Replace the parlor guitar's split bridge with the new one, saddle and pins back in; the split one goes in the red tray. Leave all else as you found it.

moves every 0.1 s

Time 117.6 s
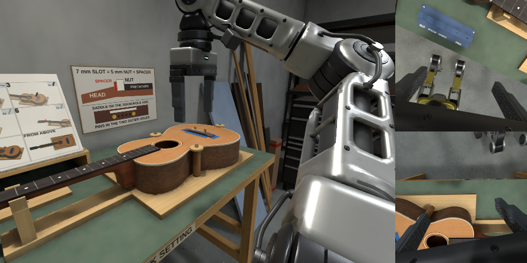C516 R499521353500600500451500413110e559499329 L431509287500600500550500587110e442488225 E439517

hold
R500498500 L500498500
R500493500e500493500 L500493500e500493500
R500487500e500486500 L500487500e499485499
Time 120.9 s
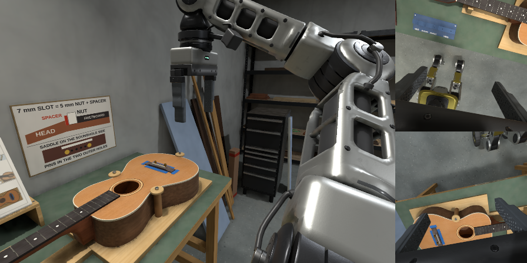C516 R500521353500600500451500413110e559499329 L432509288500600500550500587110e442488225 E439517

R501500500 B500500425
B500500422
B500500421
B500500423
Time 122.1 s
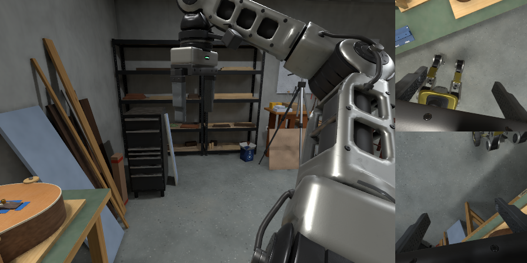C517 R500520353500600500451500413110e559499329 L432509288500600500550500587110e442488225 E439517

R499500499 B501500493
R498500499 L499500499 B508500499
B521500500
B535500500
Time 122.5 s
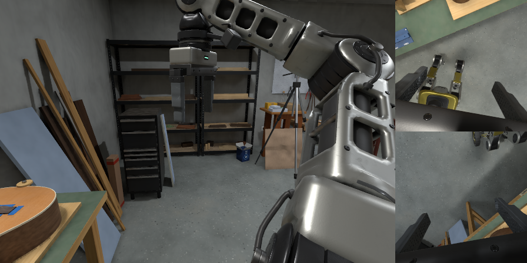C516 R499520353499600500451500413110e558499329 L431508287499600500550500587110e441488225 E439516

B547500500
B556500500
B560500500
B559500500
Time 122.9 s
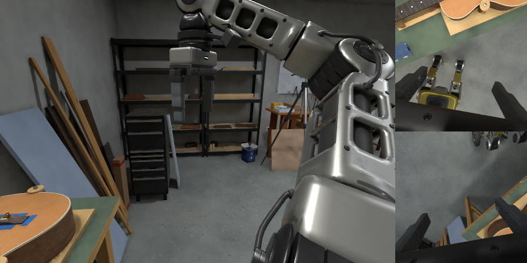C516 R499520353500600500451500413110e559499329 L431509287500600500550500587110e442488225 E439516

B553500500
B544500500
B532500500
B518500500
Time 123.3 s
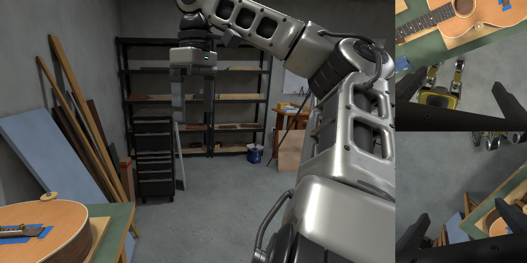C517 R499521353500600500451500413110e559499329 L431509287500600500550500587110e442488224 E439517

B505500502
B499500508
B498500517
B500500527
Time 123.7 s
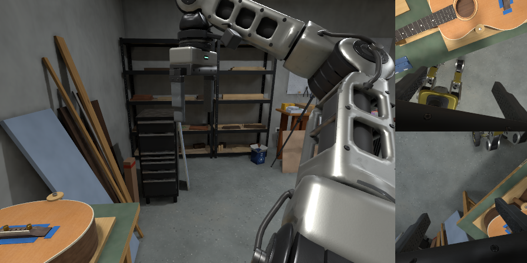C516 R499520353500600500451500413110e558499329 L432509287500600500550500587110e442488225 E439516

B501500536
R499500500 L499500499 B501500544
B500500552
B500500559
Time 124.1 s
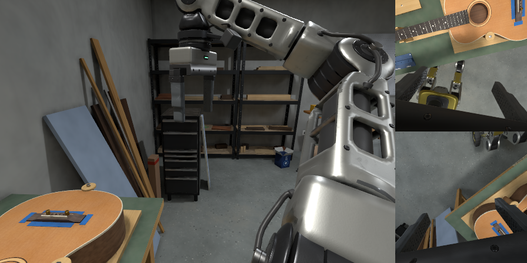C517 R499520353500600500451500413110e558499329 L431509287500600500550500587110e442488224 E439517

R499500500 B500500565
B500500570
B500500575
L499500499 B500500578
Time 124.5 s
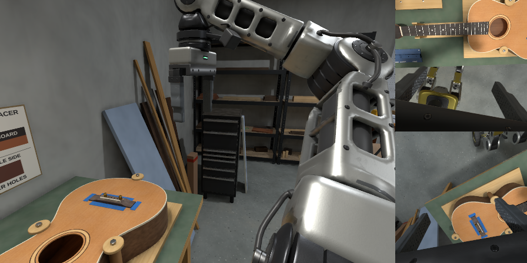C517 R499521353500600500451500413110e558499329 L431509287500600500550500587110e442488224 E439517

B500500580
B500500580
B500500580
B500500579
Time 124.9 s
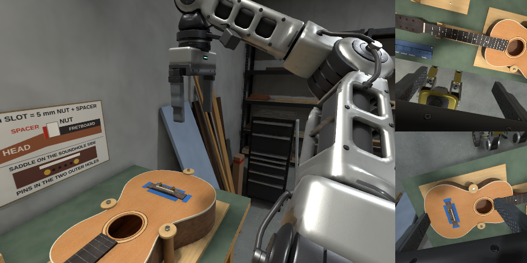C517 R499520353500600500451500413110e558498329 L431509287500600500550500587110e441488224 E439517

B500500577
B500500573
B500500569
L501500500 B500500563
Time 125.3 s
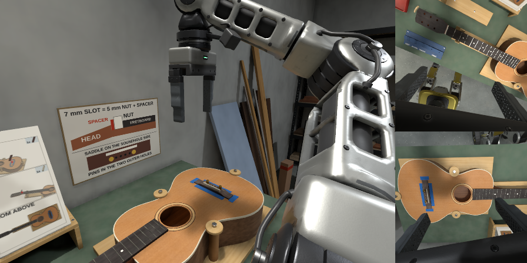C516 R499520353500600500451500413110e558498329 L431509287500600500550500587110e441488224 E439517

B500500556
B500500548
B500500541
R501500500 B500500532
